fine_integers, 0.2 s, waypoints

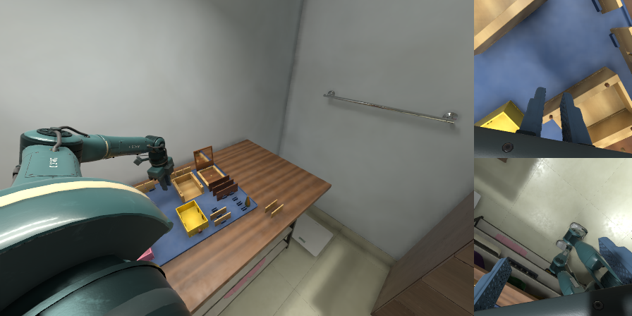R 372 -278 419, -1 -1 -100, -76 -65 1, 110. L 328 655 98, -1 0 -100, 88 47 -1, 20. Base. Head 40 34. Camera 99 57 623, 63 53 -56, 64 -77 0
37169,-27845,41874,28413,-13190,-82,11000,32785,65548,9781,-16158,-26865,53,2001,0,0,0,6986,5935

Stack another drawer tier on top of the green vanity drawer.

36975,-27810,41967,28417,-13189,-43,11000,32633,65570,9817,-16166,-26887,32,2001,2344,-268,-106,6992,5938
